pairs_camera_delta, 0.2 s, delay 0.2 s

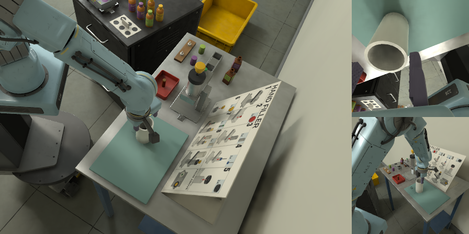R -119 29 855, -14 49 86, -70 57 -44, 67. Base. Camera 1689, 14 -49 -86

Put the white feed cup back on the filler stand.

position x=+0 y=+9 z=+22 rotation rx=-0.1 ry=+0.1 rz=-0.1 | base forward=+0 left=+0 turn_left=+0.0
